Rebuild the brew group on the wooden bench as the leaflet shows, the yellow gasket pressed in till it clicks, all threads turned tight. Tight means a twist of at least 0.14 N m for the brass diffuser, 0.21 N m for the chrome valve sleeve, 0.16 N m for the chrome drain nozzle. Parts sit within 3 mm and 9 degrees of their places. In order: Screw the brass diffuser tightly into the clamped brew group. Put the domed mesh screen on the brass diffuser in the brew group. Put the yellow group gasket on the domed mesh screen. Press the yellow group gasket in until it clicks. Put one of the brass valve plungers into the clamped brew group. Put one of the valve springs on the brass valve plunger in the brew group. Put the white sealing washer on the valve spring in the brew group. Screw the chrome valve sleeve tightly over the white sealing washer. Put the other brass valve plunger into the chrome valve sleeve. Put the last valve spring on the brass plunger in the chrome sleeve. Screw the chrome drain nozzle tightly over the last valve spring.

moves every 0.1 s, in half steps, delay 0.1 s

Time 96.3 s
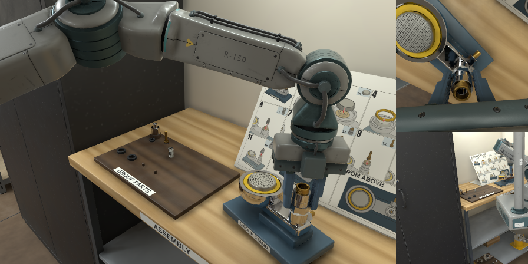C528 R548596363500600500599500490034e463522377

hold
hold
R500488502
R500466500
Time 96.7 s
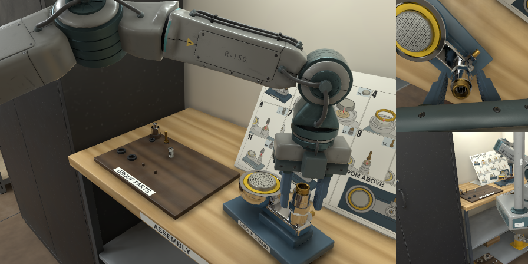C528 R548595363500600500599500489045e463522377

R497444505
R488434514502500500500
R475446535506500500500
R456476561511500499500
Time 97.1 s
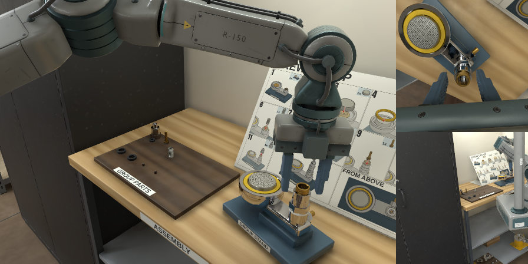C528 R547585364500600501599500489045e461517377

R440502582513500499500e442472551
R436512589513500499500e439478553
R437514587513500499486e441478547
R437514585513498499500e441476539
